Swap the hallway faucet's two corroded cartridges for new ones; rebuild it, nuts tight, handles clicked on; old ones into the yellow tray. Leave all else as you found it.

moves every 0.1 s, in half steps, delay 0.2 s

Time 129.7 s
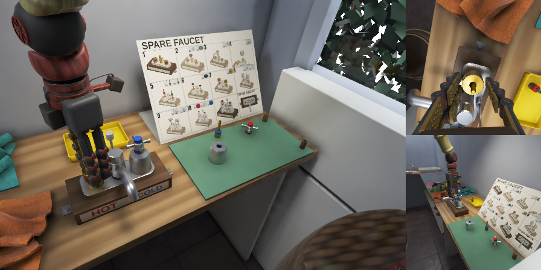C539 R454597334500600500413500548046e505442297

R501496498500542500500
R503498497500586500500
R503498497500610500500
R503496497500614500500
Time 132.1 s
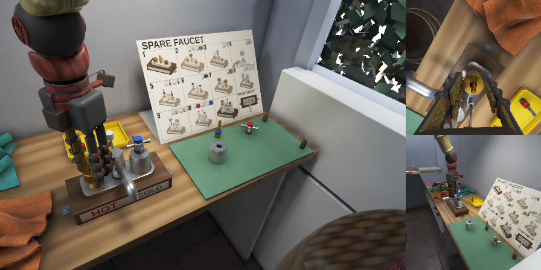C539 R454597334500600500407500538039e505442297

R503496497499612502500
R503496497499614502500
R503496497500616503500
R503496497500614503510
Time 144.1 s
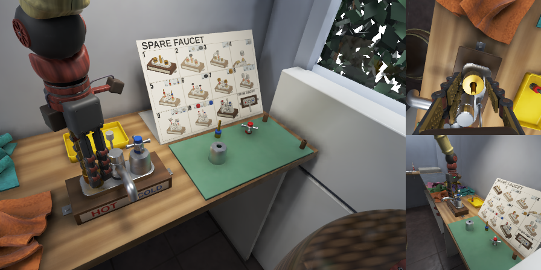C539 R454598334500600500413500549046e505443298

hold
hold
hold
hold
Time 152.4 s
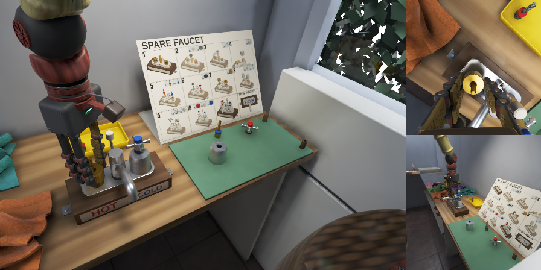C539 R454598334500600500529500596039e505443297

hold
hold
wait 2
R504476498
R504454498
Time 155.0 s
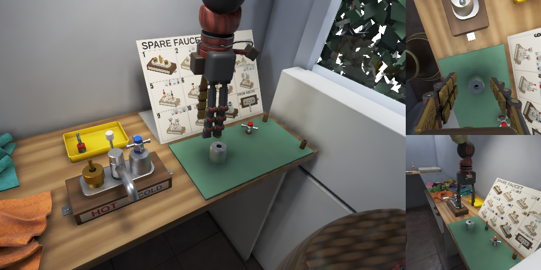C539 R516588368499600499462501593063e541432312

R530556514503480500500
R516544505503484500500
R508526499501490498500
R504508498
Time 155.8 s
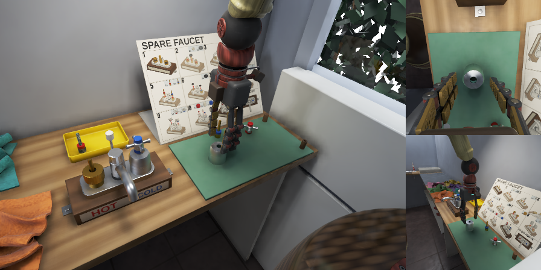C539 R524601371500600500448500585063e542440321

R501538498
R503528500502500501480
R504514498
hold
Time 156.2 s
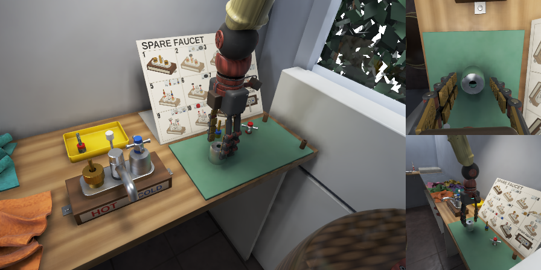C539 R523608372500600500448500585063e541445325

hold
hold
hold
hold
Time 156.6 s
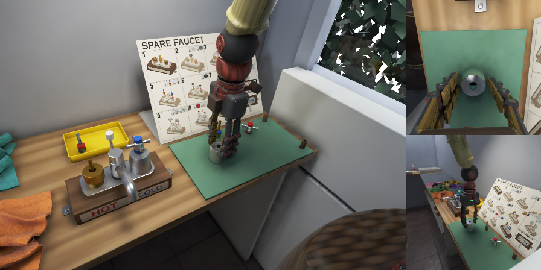C539 R524609371499600501448499585054e541446325

hold
hold
R501498498500500500494
hold
hold
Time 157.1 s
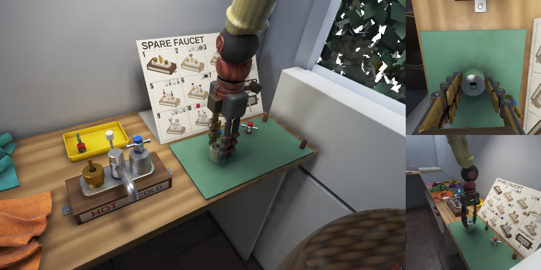C539 R524609371500600500448499585047e541446325

hold
R503478497
R501454496
R493426487
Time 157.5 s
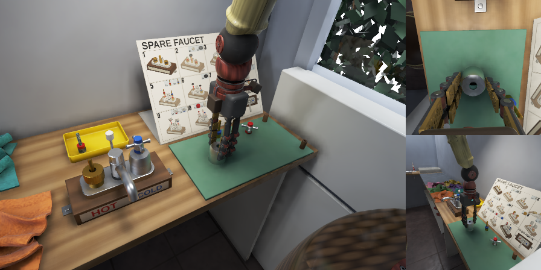C539 R524608371500600500448500585047e541445324

R483414473
R467408461
R455414451
R444424442
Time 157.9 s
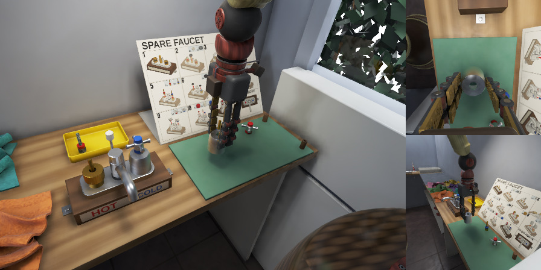C539 R520592367500600501448499585047e542433313

R437432441
R429438442
R424444441
R419450442
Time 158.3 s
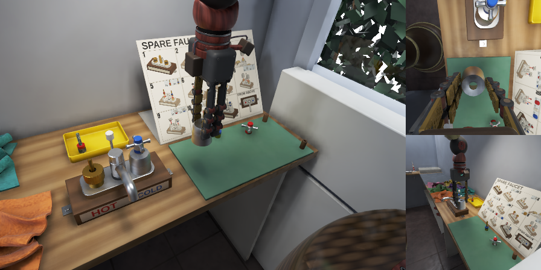C539 R506578355500600501448499585047e539424300

R415454446
R409460450
R404466453
R400474458
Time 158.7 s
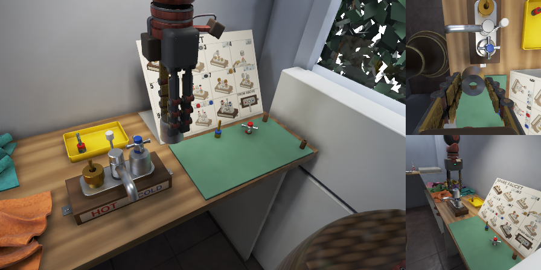C539 R491570346500600501448499585047e536421292

R399482462
R398498467
R401512473
R418536480
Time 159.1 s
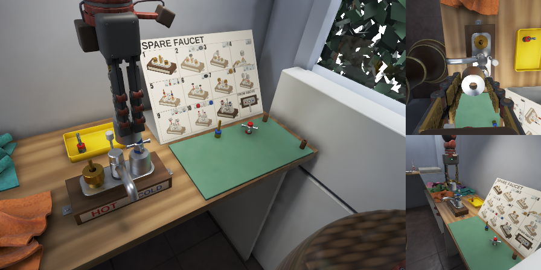C539 R470565338501600501448500585047e528421288

R439552489
R468564495
R488562498
R500554497
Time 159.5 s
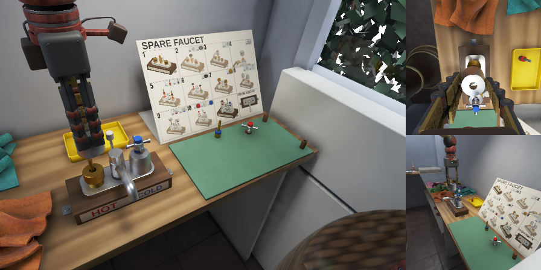C539 R454576334501600500448500585047e514430291

R501540498
R501520498
hold
hold
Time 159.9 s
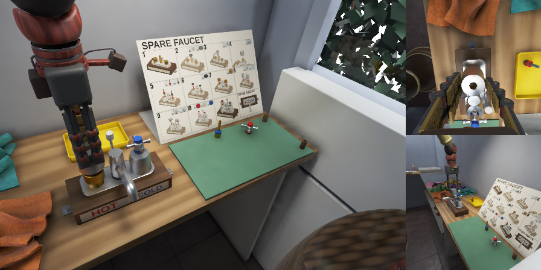C539 R454585334500600500448500585047e510435294

R504496498
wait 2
R505500494505500504500
R508504491508500506500
R507504488509500508500
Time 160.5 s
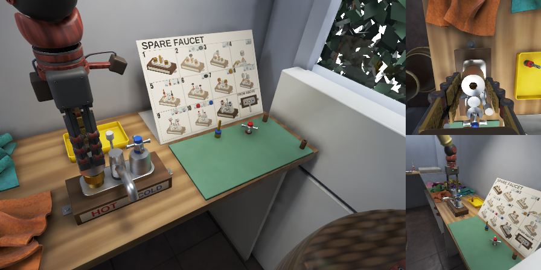C539 R454585334500600500448500585047e510435294

R505502491508500506500
R503502497
R502502501
R499502504498500499500
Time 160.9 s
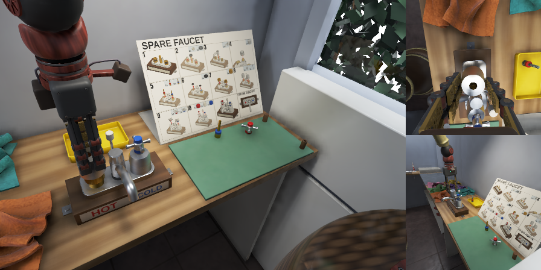C539 R455586333495600507448492585047e511434291

R499502504497500497500
R499502504492500494500
R499502504489500494500
R502500501491500495500
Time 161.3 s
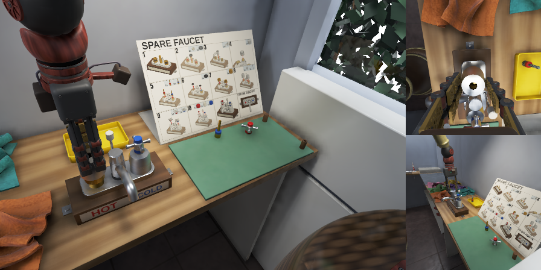C539 R454588334497600505448494585047e509435293

R503498500
hold
hold
hold
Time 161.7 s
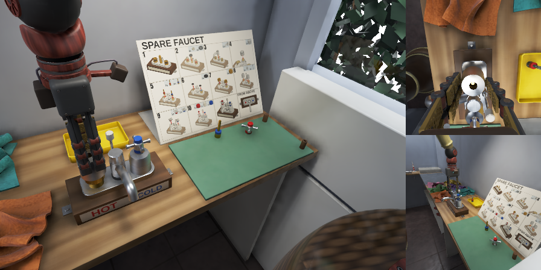C539 R454589334500600500448500585047e508437295

hold
R501510498
R501524498
R503532497
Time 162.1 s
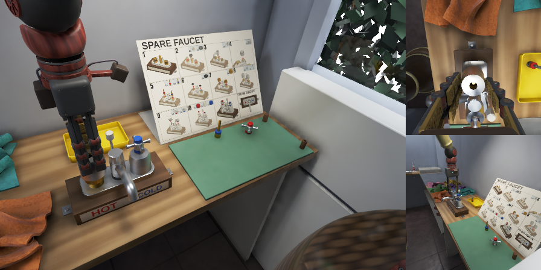C539 R454588334500600500447500585047e508437295

R501528498
R504522498
R504514498
R504506498
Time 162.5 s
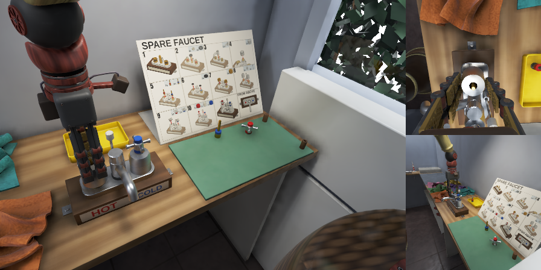C539 R454595334500600500447500585047e505441297

hold
hold
R501498498500500500512
hold
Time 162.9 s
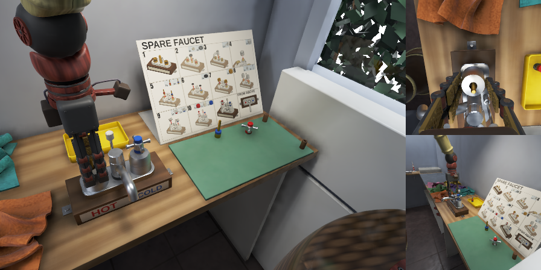C539 R454597334500600500447500585047e505442297

hold
hold
hold
hold
hold
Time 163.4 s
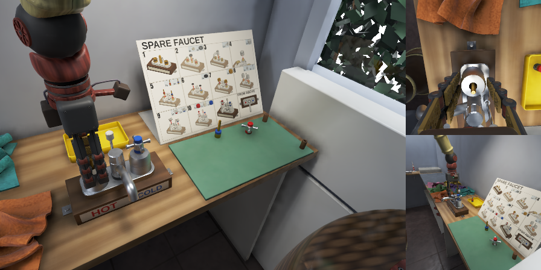C539 R454597334500600500447500585059e505442297

hold
hold
R504476498
R504456498
R501438498
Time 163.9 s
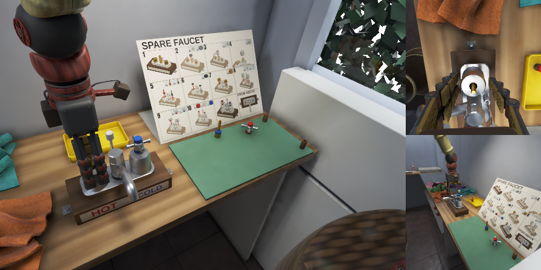C539 R454597334500600500447500585059e505442297

R504432498
R509422505
R520418511
R538422526
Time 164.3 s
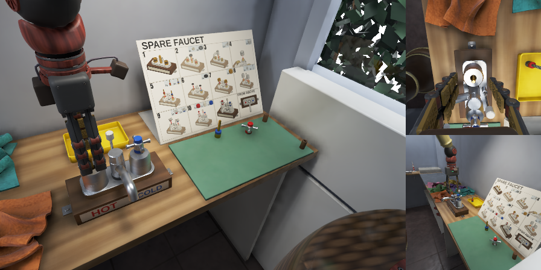C539 R454585334499600500447500585059e509436294

R559436538
R577458552
R587480561
R592498564
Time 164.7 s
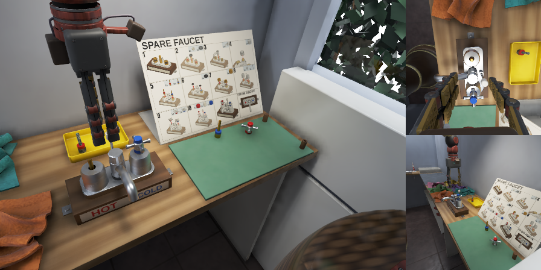C539 R463571340499600500447499585059e519427292

R592506564
R593516563
R592520561503500497500
R592526561
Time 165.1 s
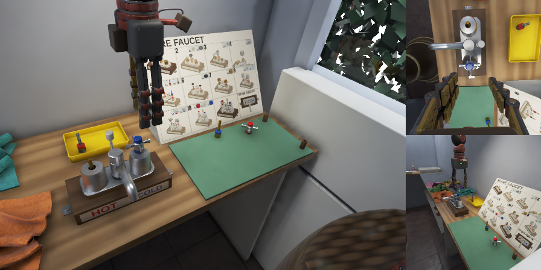C539 R483571355499600499447500585059e530425299

R590528563
R590532563
R589534562
R590536560
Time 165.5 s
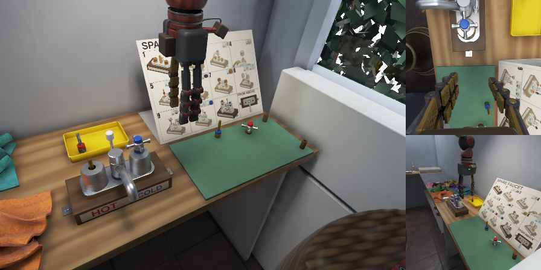C539 R502577368499600500447500585059e536428308

R587536561
R589538559
R587538561
R587540561
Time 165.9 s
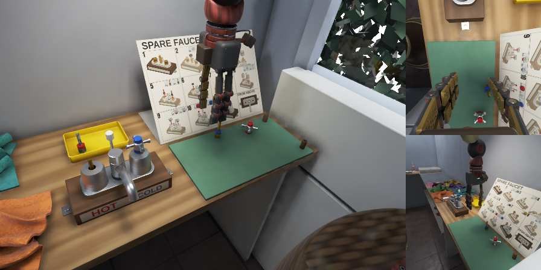C539 R519585381499600499447500585059e543434318

R586540562
R584542558
R581540555
R572536548
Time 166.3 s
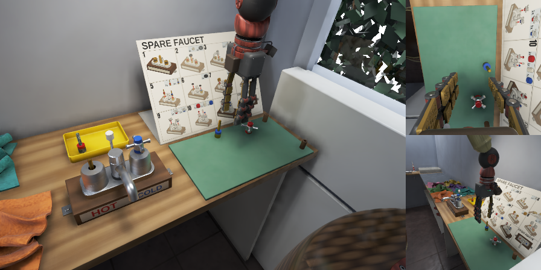C539 R535593392499600499447500585059e549440326

R561532542
R546526532
R534522522
R518510512
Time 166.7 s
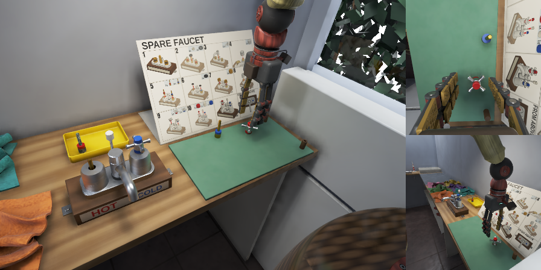C539 R550601402499600500447500585059e558450336

hold
R500496500
hold
hold
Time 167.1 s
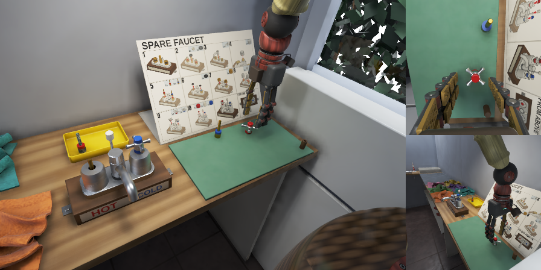C539 R552603404499600500447500585059e559451337

R501498498
R501498498
R500498497
R500498497
hold
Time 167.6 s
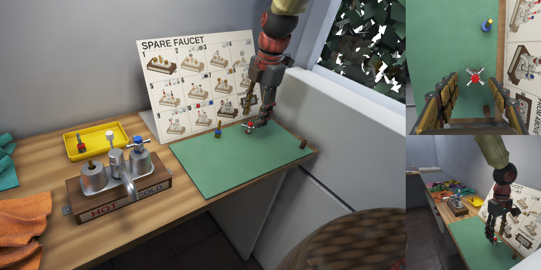C539 R552603404500600500447500585059e559451337

hold
R501512498
R501526498
R500538497
R500536497
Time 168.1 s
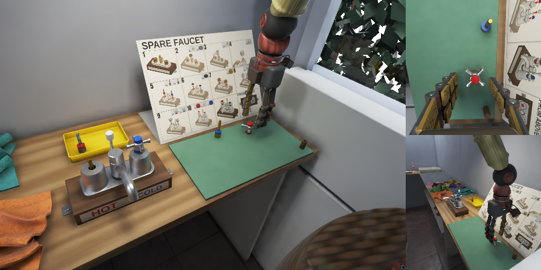C539 R552605404500600500447500585059e559452338

R500530497500500500500
R501520498500500500464
R501510498
hold
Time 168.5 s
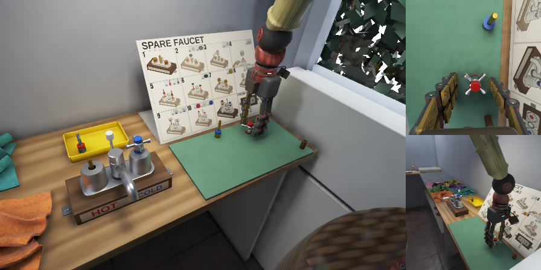C539 R552613404500600500447500585059e558458341

hold
hold
hold
hold
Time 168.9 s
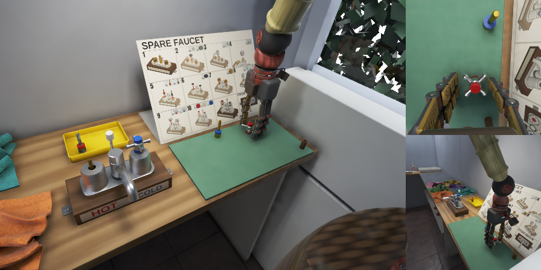C539 R552614404500600500447500585055e558459342

hold
hold
hold
hold
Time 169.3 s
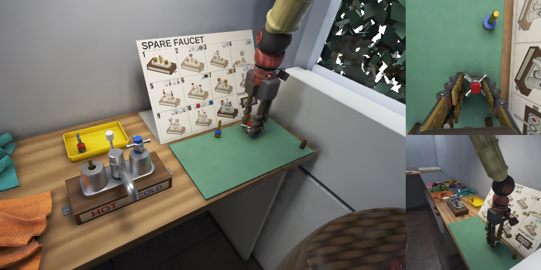C539 R552614404500600500447500585035e558459342

R501484496500502500500
R498472493500506500500
R488464483500512500500
R475464467500518500500
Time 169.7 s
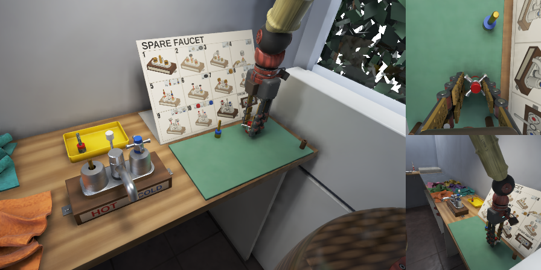C539 R552612404500600500448500586035e558458341

R459460449500520500500
R448454437500520500500
R439448430500518500500
R433448427499516502500
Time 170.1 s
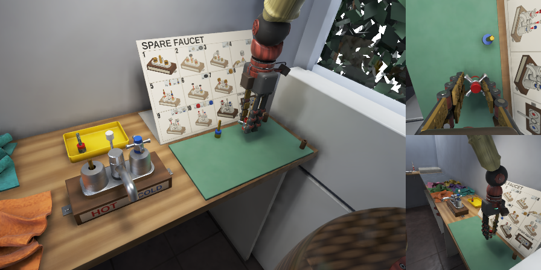C539 R545605397500600500459500591034e555451336

R430448431499514502500
R429450432499514502500
R429450432497514500500
R428450434497514500500
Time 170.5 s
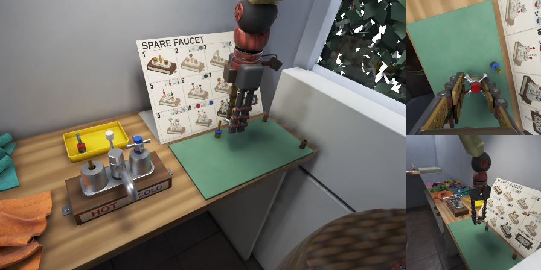C539 R531595382500600501470499595034e548440324

R426450435499512502500
R424452435499512502500
R422452437497512503500
R420454440497512503500
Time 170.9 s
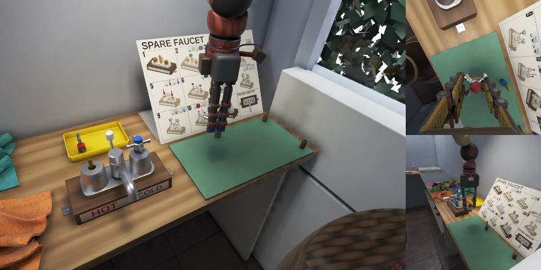C539 R513584367501600501481499598034e540430310

R417454440499512502500
R417458440499514502500
R413460442499514502500
R412464444499514502500
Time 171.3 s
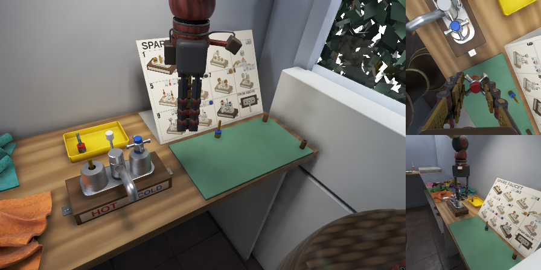C539 R496576355501600501490499600034e535424299

R410466445499514502500
R406470447497514503500
R405480449497516503500
R405490452499518502500
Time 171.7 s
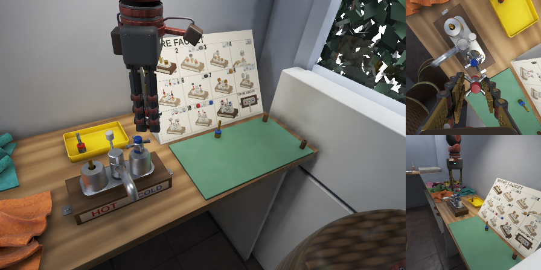C539 R477569344501600501500499600034e528423292

R410510455499520502500
R419526463500520503500
R442544473500518503500
R463550485500516503500
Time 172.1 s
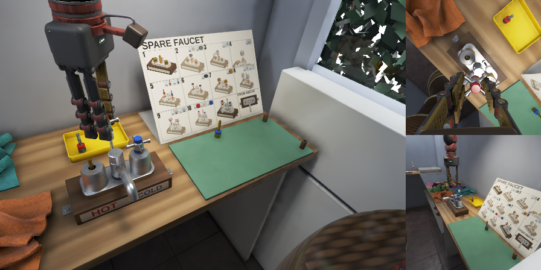C539 R461570336501600500513500599034e521425290

R482548493499512502500
R494538498499508502500
R501520498
hold
